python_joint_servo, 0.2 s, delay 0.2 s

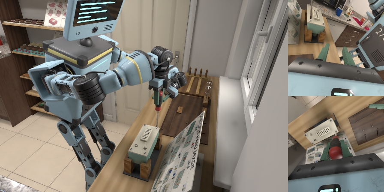R joints 120 29 -85 78 101 -105 -114, 533 -171 302, 0 0 -100, 25 97 0, 29. L joints 83 26 -67 72 -45 81 -66, 476 24 182, -46 -81 -35, -88 40 25, 42. Torso joints 484. Base. Camera 714 -910 760, -28 82 -50, 94 33 2
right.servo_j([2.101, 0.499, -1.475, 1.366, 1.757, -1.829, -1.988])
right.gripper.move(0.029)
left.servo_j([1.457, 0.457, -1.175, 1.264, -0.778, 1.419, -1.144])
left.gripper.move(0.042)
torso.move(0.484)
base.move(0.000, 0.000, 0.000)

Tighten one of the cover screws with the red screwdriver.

right.servo_j([2.081, 0.506, -1.462, 1.383, 1.740, -1.826, -2.376])
right.gripper.move(0.000)
left.servo_j([1.461, 0.458, -1.174, 1.269, -0.778, 1.418, -1.140])
torso.move(0.483)
